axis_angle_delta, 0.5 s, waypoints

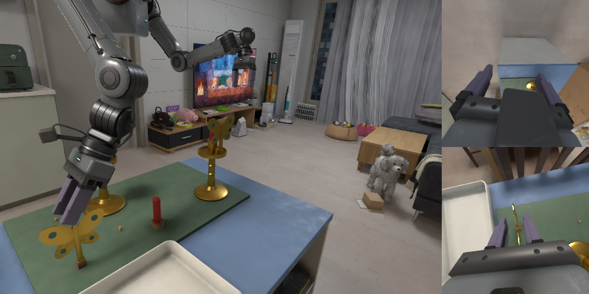R 108 -780 152, -38 -39 -84, -71 70 0, 34. L 536 -19 332, -2 -17 -98, 61 -78 12, 94. Base. Camera 379 -1208 456, 6 94 -34, 100 -4 5

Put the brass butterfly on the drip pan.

right position: 0.0 0.0 -5.3; rotation: 0.59 0.06 0.81 0.7
left position: 0.0 0.0 0.0
base: 0.0 0.0 0.0
